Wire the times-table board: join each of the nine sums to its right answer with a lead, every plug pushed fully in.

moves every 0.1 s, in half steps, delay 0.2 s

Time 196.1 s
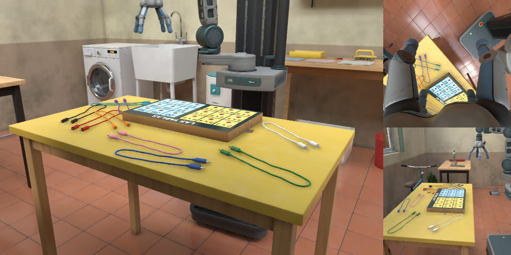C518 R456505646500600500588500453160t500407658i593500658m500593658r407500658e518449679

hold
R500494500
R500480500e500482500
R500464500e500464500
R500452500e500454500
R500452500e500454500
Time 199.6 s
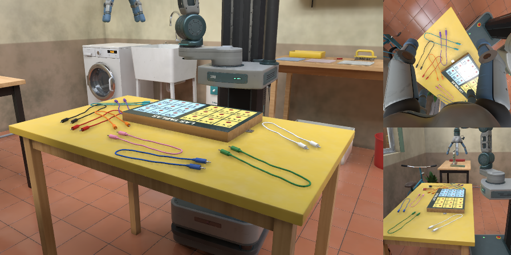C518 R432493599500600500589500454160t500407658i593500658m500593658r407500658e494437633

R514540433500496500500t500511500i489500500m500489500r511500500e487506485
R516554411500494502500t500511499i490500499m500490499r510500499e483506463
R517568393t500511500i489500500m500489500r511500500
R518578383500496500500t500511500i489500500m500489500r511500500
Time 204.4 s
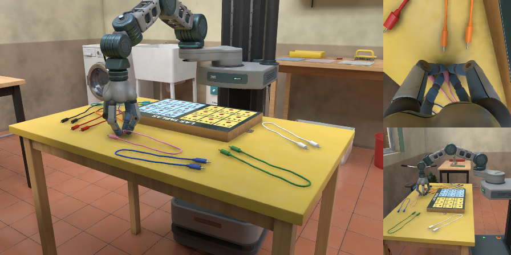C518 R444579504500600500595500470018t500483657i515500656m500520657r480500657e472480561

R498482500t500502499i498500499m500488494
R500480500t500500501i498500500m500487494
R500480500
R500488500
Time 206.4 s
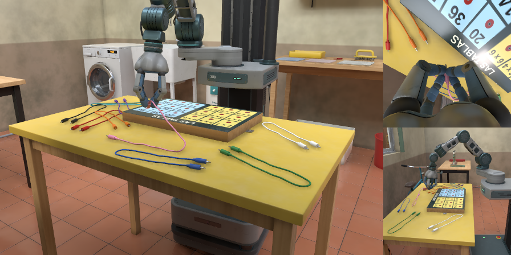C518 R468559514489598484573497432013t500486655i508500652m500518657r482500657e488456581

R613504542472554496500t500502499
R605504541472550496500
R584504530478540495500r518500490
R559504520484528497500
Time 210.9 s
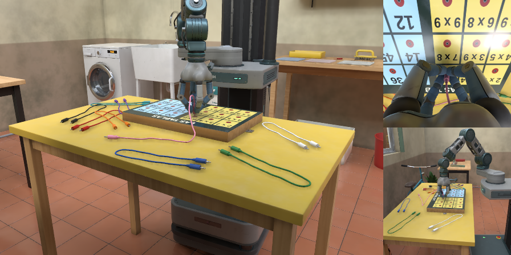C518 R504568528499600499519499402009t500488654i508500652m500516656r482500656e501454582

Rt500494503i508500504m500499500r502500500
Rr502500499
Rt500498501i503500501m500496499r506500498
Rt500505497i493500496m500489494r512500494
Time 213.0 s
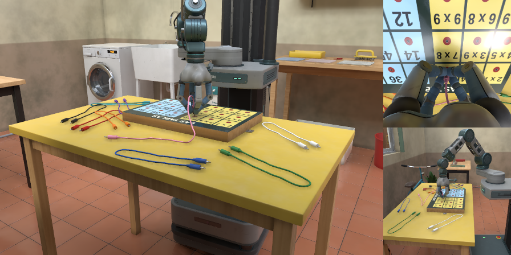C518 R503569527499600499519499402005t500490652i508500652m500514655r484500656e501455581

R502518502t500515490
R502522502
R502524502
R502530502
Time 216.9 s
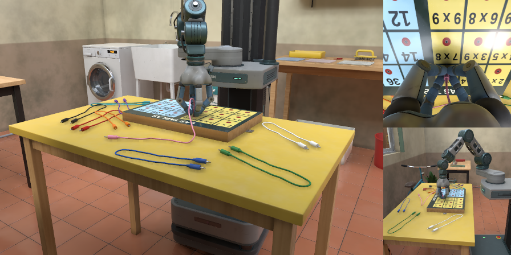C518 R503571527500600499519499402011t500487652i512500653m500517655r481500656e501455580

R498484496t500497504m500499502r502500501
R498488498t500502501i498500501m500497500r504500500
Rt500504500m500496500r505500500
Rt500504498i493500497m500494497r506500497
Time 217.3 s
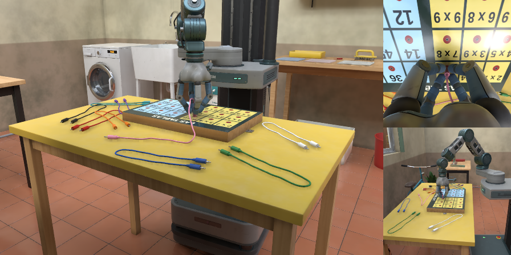C518 R502568527500600499519499402016t500482657i516500658m500517657r482500657e500454581

Rt500507496i487500493m500488494r512500494
Rt500507496i486500493m500488493r512500493
Rt500505497i488500494m500490495r510500495e498504504
hold
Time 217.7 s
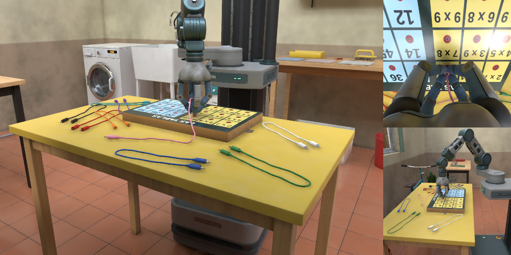C518 R502568527500600499519500402008t500486656i513500657m500514656r486500656e500454581

hold
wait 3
R500500500
hold
hold
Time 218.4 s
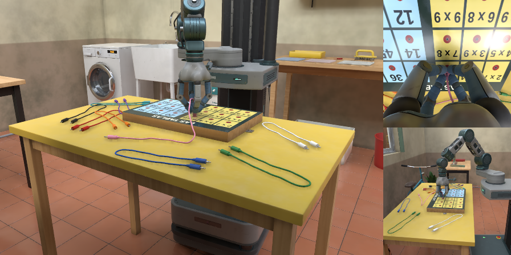C518 R502568527500600499519500402006t500487655i513500656m500513656r487500656e500455581

Rt500507497i485500492m500487493r512500493
Rt500513493i476500485m500478487r522500487
R500502500t500516491i472500481m500474483r526500483
R500504500
R498510500
R498514500t500517490i469500478m500471480r529500480
R498520500t500520487i466500474m500468476r532500476
R498526500t500522485i463500470m500465472r535500472
R498528500t500523485
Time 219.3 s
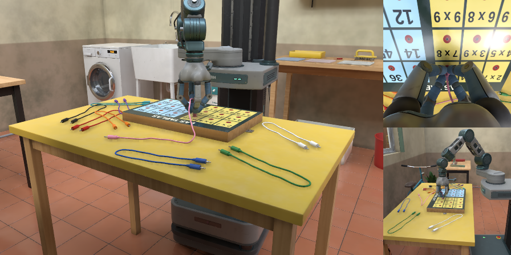C518 R502568527500600499519499402006t500488655i512500656m500512656r488500656e500455581

R498528498t500523485m500465472r535500472
hold
R500528498
R502528500
R502528502
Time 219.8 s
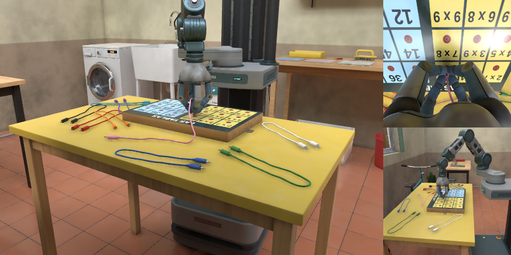C518 R503568527500600499519499402005t500488655i512500656m500512655r488500655e500455580

R500528504
hold
R496528504
hold
R494528502
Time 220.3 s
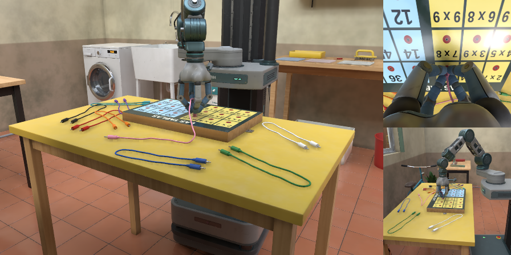C518 R503568527500600498519498402005t500488655i512500656m500512655r488500655e500455581

R494528500
R496528498
R496528496
R498528496
R500528498
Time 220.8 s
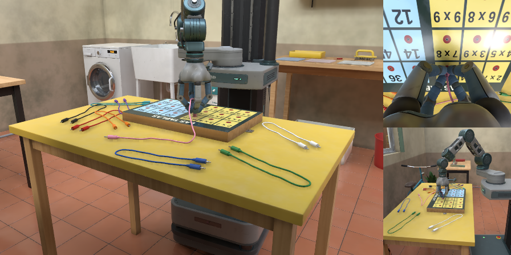C518 R503568527500600499519499402005t500488655i512500656m500512655r488500655e500455581

R500534498
R498538500
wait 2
R498526500
R498516500
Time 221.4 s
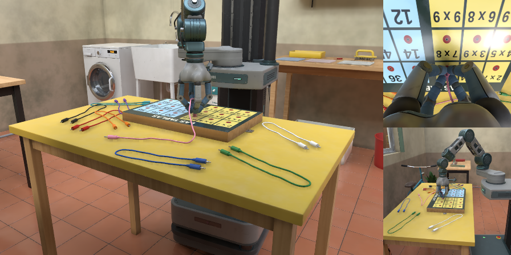C518 R503569527500600498519498402005t500488655i512500656m500512655r488500655e500455580

R498512500
R498508500
hold
R498508500
hold
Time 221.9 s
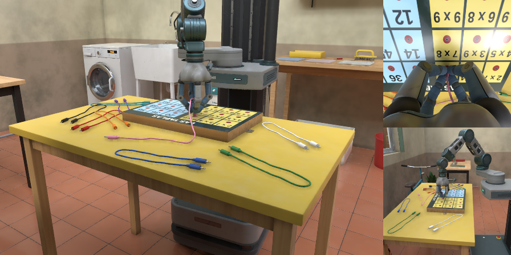C518 R503568527500600499519499402005t500488655i512500656m500512655r488500655e500455581

hold
R498500500
R498496500
R498494500t500521486i465500473m500467475r533500475
Ri464500472m500466474r534500474
Rt500523485i463500470m500464472r535500472
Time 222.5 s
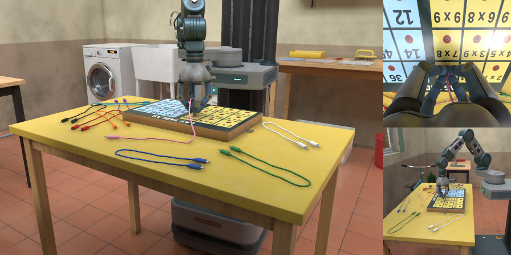C518 R502568527500600500519500402005t500488655i512500656m500512655r488500655e500455581

hold
Rt500518489i470500479m500472480r528500480
R500496500t500506496i489500494m500490494r510500494
R500498500t500499500i501500500m500501500r499500500
Rt500497500i503500500m500503500r497500500
Rt500495500i505500500m500505500r495500500
Rt500490501i511500500m500510501r490500501
R500500500t500490502m500510501
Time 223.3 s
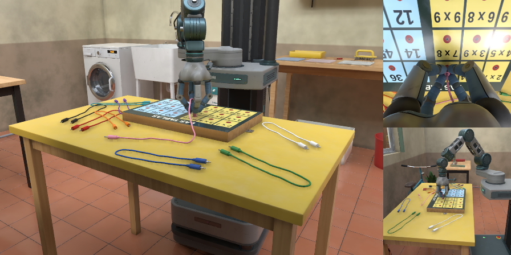C518 R502568527500600499519499402011t500485655i515500657m500515656r485500656e500454581

R500496500t500494502i507500501m500507501
R500492500t500498501
R500484502r498500501
R500476502t500499500
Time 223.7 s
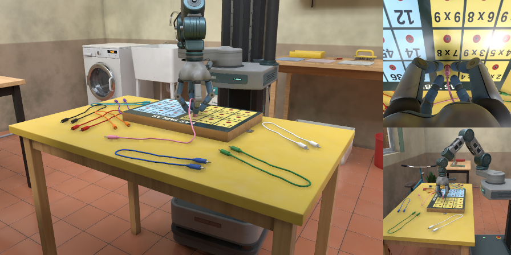C518 R502567527500600499519499402030t500475657i525500657m500524657r476500657e500454581

R500476500
R500476500
R500458500
R496434498500496500500
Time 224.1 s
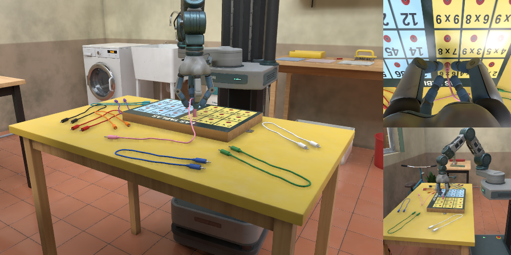C518 R502562527500600499519499402031t500474657i525500658m500525657r475500658e500452583

R483422491500488500500
R467428480500476500500
R443450464502456500500
R423472451502440500500
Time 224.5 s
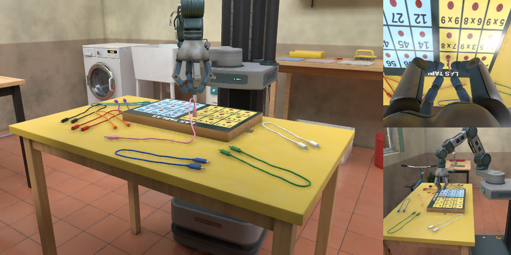C518 R499547525500600499528499404031t500474657i525500658m500525657r475500658e499447589

R408490442500432502500e465532456
R404498440500428502500
R404508440500428502500
R403518436498428500500
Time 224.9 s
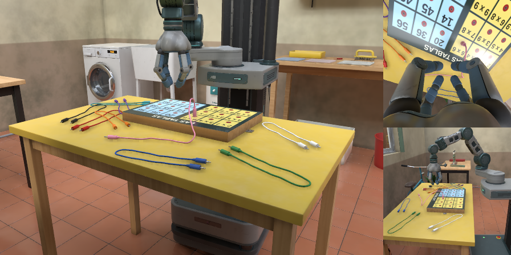C518 R481543514500600500569500428031t500474657i525500658m500525657r475500658e492453580

R403538434498428500500
R403556436498428502500
R409574434498428502500
R416580438498434502500
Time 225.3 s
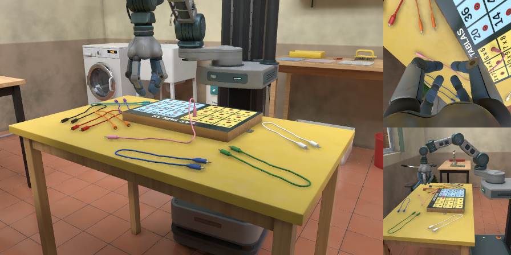C518 R463548502501600500594499466031t500474657i525500658m500525657r475500658e484461570

R433576452498448502500
R456566467498466502500
R479544481498482502500
R493524490
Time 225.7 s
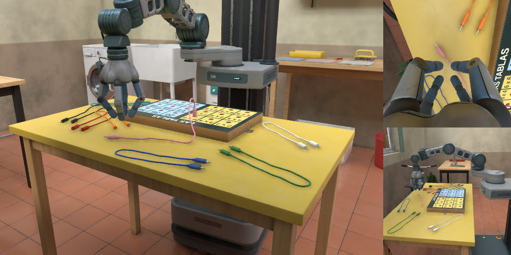C518 R446565490501600501599499510031t500474657i525500658m500525657r475500658e475482553

R500510496
R502504498498500502500
hold
R500500500
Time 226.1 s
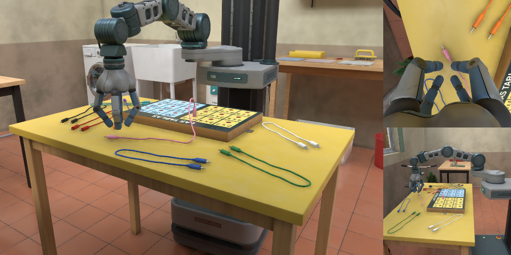C518 R445568489500600500599500514031t500474657i525500658m500525657r475500658e475484552

hold
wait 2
R494504504
R487508511e490510507
R473514522
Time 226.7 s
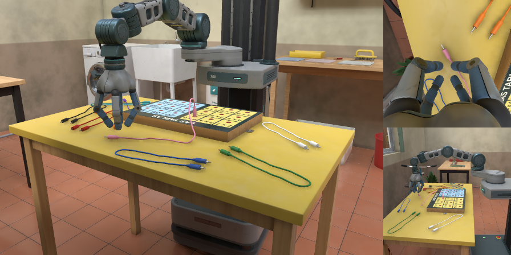C518 R445568489500600499599500514031t500474657i525500658m500525657r475500658e475484552

R466518530500502500500
R472526526
R481532515
R492530507
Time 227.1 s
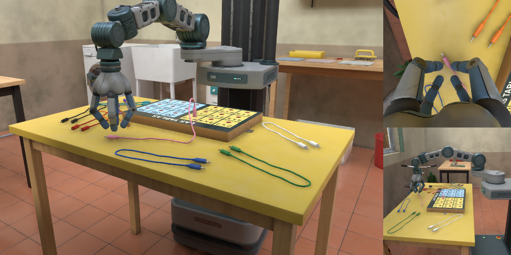C518 R439572494500600500599500513031t500474657i525500658m500525657r475500658e471486555

R498520502
R500514500
R500512500
R500510500
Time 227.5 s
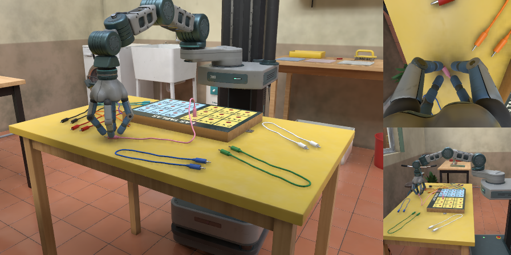C518 R438577495500600500599500513031t500474657i525500658m500525657r475500658e471488555

R500508500t500505500i495500500m500496501r506500500
R500506500t500510500
Rt500505500i495500500m500496500r506500500
Ri495500500m500499500r506500500
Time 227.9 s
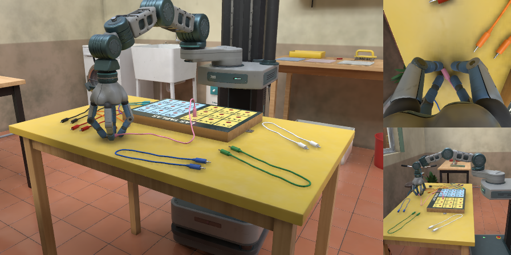C518 R437579495500600500599500513028t500476657i523500658m500524658r477500658e470489555

R500500500t500502499i497500499m500495498r505500498
R500498500t500507497i491500495m500488495r511500494
R500496500t500511495i486500492m500482491r516500491
R500490500t500510495i485500492m500481491r517500491
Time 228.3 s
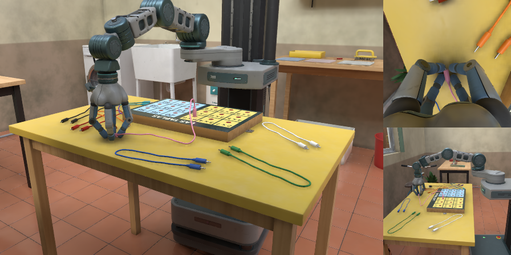C518 R438579495500600500599500513021t500481657i518500657m500522658r481500658e471489555

R500488500t500505498i492500496m500485492r513500493
R500486500t500499501i500500501m500487494r512500494
R500482500t500499501i499500500m499489495r510500495
R500480500m499489495
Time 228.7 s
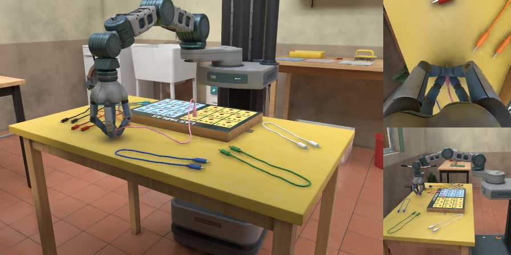C518 R437578495500600500599501513010t500490653i509500652m500519657r483500656e471488555

R500480500t500501499m500488494
R500486500r511500494
Ri497500498
Rt500502499i496500498m500486493r512500494
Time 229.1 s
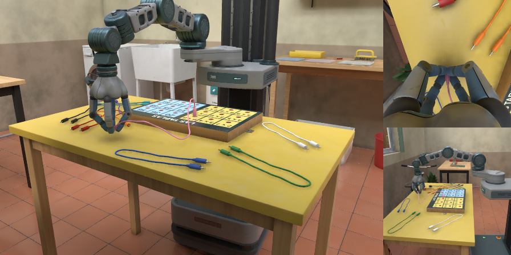C518 R437574495500600500599501513012t500488654i510500653m500519657r483500656e471486555

Rt500504498i495500497m500485492r514500493
Ri494500497m500484492r515500492
Ri494500496m500483491
R500496500t500504498
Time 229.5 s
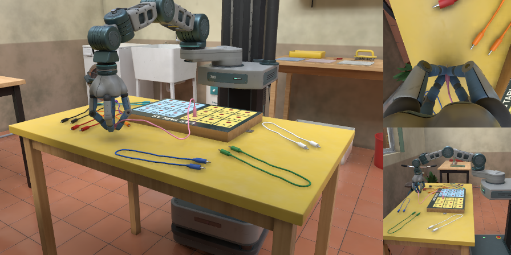C518 R438573495500600500599500513011t500488654i510500653m500519657r483500656e471486556

R500490500502500498500
R502470502
R504446506500502500500
R514422525494508498500e501442546
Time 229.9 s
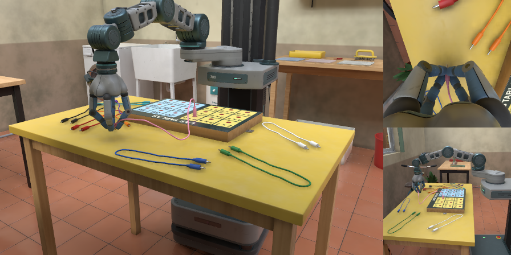C518 R438572495500600500599500513011t500489654i509500652m500519657r483500656e471486555

R530410552488518497500e506412588
R546406581482530493500e512392621
R561408598479538491500e528388644
R567426608477540488500
